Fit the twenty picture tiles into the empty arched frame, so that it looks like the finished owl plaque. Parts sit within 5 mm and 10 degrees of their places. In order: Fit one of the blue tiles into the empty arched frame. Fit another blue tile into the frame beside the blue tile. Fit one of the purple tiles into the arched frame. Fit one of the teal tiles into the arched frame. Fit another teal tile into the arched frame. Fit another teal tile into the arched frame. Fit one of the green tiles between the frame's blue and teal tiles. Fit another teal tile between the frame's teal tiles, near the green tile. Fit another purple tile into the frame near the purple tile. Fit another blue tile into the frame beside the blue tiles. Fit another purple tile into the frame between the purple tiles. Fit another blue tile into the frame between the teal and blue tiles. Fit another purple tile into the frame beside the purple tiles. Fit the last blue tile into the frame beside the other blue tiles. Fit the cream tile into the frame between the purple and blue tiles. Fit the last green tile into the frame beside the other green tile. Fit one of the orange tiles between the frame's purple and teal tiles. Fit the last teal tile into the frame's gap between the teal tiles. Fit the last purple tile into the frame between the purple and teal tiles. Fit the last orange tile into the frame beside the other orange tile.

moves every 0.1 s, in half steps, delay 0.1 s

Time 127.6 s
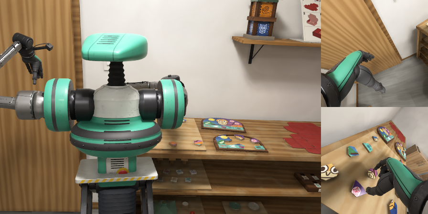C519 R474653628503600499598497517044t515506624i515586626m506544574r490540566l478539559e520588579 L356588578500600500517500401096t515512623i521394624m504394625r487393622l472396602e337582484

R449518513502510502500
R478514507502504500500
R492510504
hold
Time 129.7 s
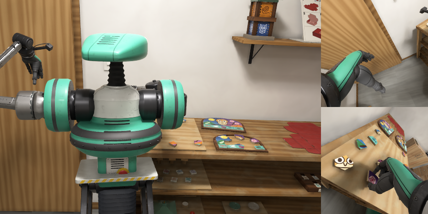C519 R464659631502600500600499509020t515521624i515567625m506544572r490540564l479539558e502594576 L356588578500600500517500401096t515512623i521394624m504394625r487393622l472396602e337583484

R567458488500486500500m500500497r500500497l500500498e595456515
R603480484498478500500m500500497r500500497l500500498e627448507
R629496479498474500500e646456494
R635498476498474500500i501491498m500500497r500501497l500501498e647468478
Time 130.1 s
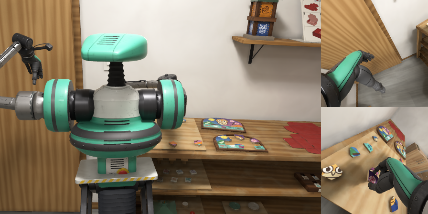C519 R477651629502600500598498518019t515522624i515568626m506544568r490540560l479540555e520585579 L356588578500600500517500401096t515512623i521394624m504394625r487393622l472396602e337583484

R635500474498472500500e640478464
R633498474498472500500m500500497l500501498e637484448
R635500476500472500500r499501498l500501498e633492434
R635500476500472500500e626498421
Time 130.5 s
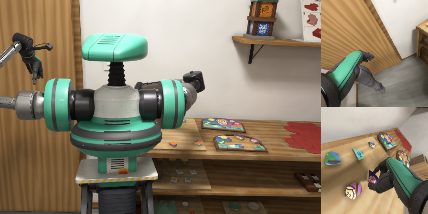C519 R504651624501600500593499537019t515522624i515568626m506544565r490541558l479541553e549580572 L356587578500600500517500401096t515512623i521394624m504394625r487393622l472396602e337582484

R635500476500474498500m500501499r500501499l500501499e617508409
R635498476500474498500e608514396
R635500476500474500500m500501499r500502499e598520384
R635498476500472500500
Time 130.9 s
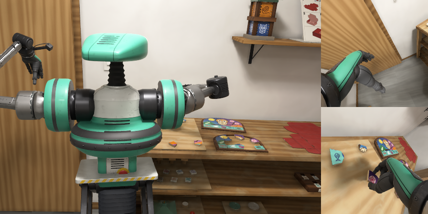C519 R532651620501600500584499555019t515522624i515568626m506545563r490542556l478542551e574581554 L356588578500600500517500401096t515512623i521394624m504394625r487393622l472396602e337582484

R635500476500472498500
R635500476500472498500
R635500476500474500500
R635500476500474500500e522534385
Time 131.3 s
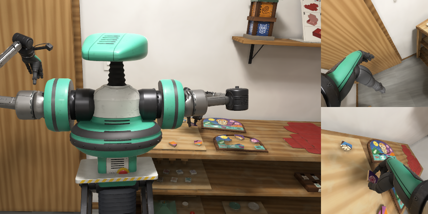C519 R559651615501600501571499570019t515522624i515568626m506545563r490543556l478542551e589587528 L356588578500600500517500401096t515512623i521394624m504394625r487393622l472396602e337582484

R637498476502472500500
R635500476502472500500
R637500476500472498500
R635500476500472498500e497512452
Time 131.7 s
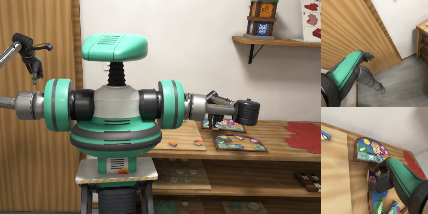C519 R587651611500600501556499583019t515522624i515568626m506545563r490543556l478542551e592593507 L356587578500600500517500401096t515512623i521394624m504394625r487393622l472396602e337582484

R635504478502472498500e496514466
R633508478502474498500
R623514479500474498500
R609520480500476498500
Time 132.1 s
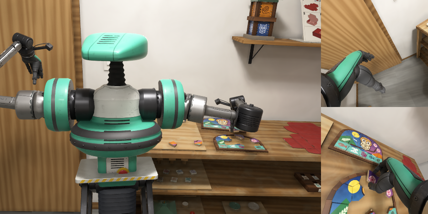C519 R614652606500600502539499592019t515522624i515568626m506545563r490543556l478542551e592595500 L356587578500600500517500401096t515512623i521394624m504394625r487393622l472396602e337582484

R579520485500482498500
R552518491500490498500
R524512497
R510510497
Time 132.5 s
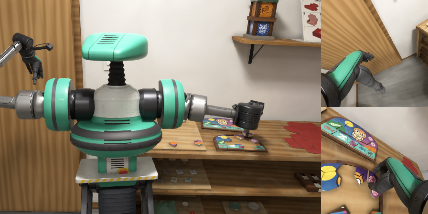C519 R632656603500600501527499596019t515522624i515568626m506545563r490543556l478542551e592594504 L356588578500600500517500401096t515512623i521394624m504394625r487393622l472396602e337582484

hold
R500502500
hold
R498500500500498500500
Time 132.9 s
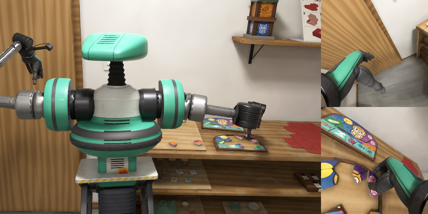C519 R633658603500600501527499596019t515522624i515568626m506545563r490543556l478542551e592594505 L356587578500600500517500401096t515512623i521394624m504394625r487393622l472396602e337582484

hold
hold
hold
R498502504500502500500
R498504508498504500500
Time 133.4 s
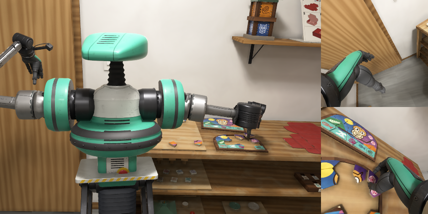C519 R633658603500600502526499597019t515522624i515568626m506545563r490543556l478542551e592594505 L356587578500600500517500401096t515512623i521394624m504394625r487393622l472396602e337582484

R498506506e501504510
R498508502
R500510500
R500510500
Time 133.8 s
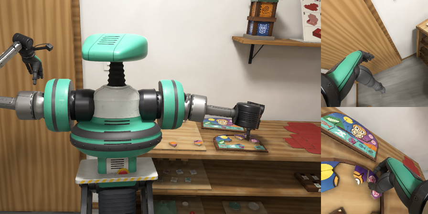C519 R632660604500600501528500596019t515522624i515568626m506545563r490543556l478542551e592594506 L356588578500600500517500401096t515512623i521394624m504394625r487393622l472396602e337583484

R500508498
R500504500
hold
hold
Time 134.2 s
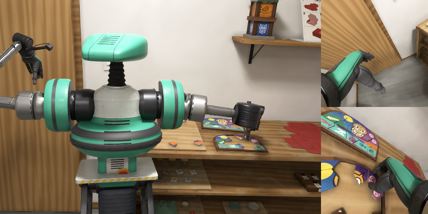C519 R633661604500600501528499596019t515522624i515568626m506545563r490543556l478542551e592594507 L356587578500600500517500401096t515512623i521394624m504394625r487393622l472396602e337583484

R500500500t501506499i501493499
Rt500502500i500498500
R500500498t500499500i500501500
Rt500499500i500501500
Rt500498500i500502500
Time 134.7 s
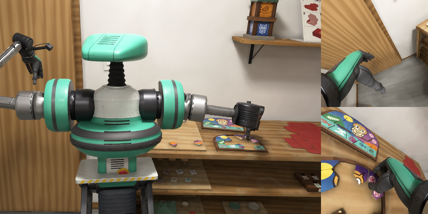C519 R633661604500600501528499596021t515521625i515569626m506545563r490543556l478542551e592594507 L356587578500600500517500401096t515512623i521394624m504394625r487393622l472396602e337583484

R500494500t500498500i500502500
R500482500t500495500i500507500m500499502r500499502l500499501
R498470500t500490500i500512500m500499506r500498504l501498503
R486458507500502500500t500486500i500515500m500498507r500497505l501498506
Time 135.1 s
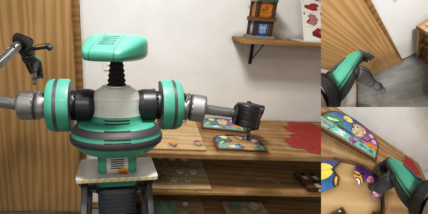C519 R633660604500600501528499596025t515518625i515572626m506545563r490543556l478542551e592594506 L356587578500600500517500401096t515512623i521394624m504394625r487393622l472396602e337583484

R473452516500504500500t500488500i500513500m500499507r500499506l500500504
R440464535500508500500t500494500m500500506l500499502
R409482555500512500500r500501503l500500502
R388494568500514500500r500500502
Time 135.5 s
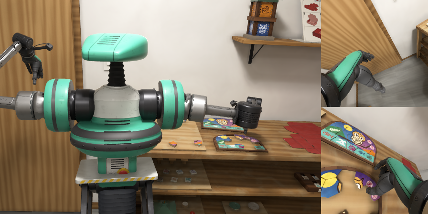C519 R627652608500600501531499595046t514505625i515589626m506543572r490541563l478540556e592593505 L356587578500600500517500401096t515512623i521394624m504394625r487393622l472396602e337583484

R384498571500516502500r500500502
R382500571500516502500l500500501
R382498573500518500500r500499501
R380498571500518500500
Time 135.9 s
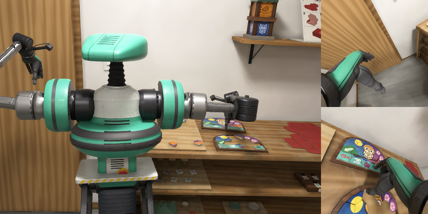C519 R604651622500600501541499591047t515505625i515589626m506544574r490541565l478540558e592590515 L356588578500600500517500401096t515512623i521394624m504394625r487393622l472396602e337583484

R380498571502516500500l501500501
R382500571502516500500e469476594
R384500573502516500500e456472603
R384500573502516500500l500499501
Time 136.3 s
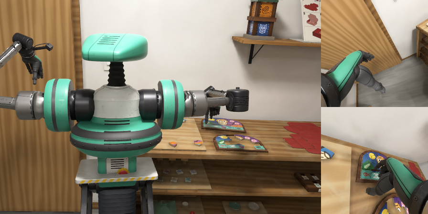C519 R579651636501600501551499586047t515505625i515589626m506544574r490540566l479540559e587586533 L356587578500600500517500401096t515512623i521394624m504394625r487393622l472396602e337583484

R384508569500516500500
R391514564500516500500
R403520558500514500500
R428522542500510500500
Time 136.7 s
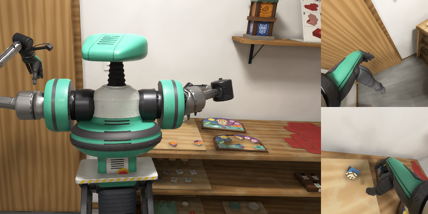C519 R556652650501600501561499579047t515505625i515589626m506544574r490540566l479539560e574582554 L356588578500600500517500401096t515512623i521394624m504394625r487393622l472396602e337583484

R453520527502506500500e456502539
R479514513
R492506504
R500504500
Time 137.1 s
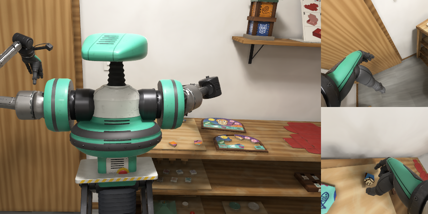C519 R544657657501600501565498576047t515505625i515589626m506544574r490540566l479539560e564583563 L356587578500600500517500401096t515512623i521394624m504394625r487393622l472396602e337582484

hold
hold
hold
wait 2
R500518498498502500500t500501500
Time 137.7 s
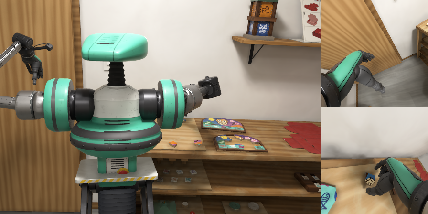C519 R544657657501600502565498576047t515505625i515589626m506544574r490540566l479539560e564583564 L356588578500600500517500401096t515512623i521394624m504394625r487393622l472396602e337582484

R500536496t500506500i500495500
R500532498t500510500i500491500
R502514500t500510500i500491500
Rt500509500i500491500
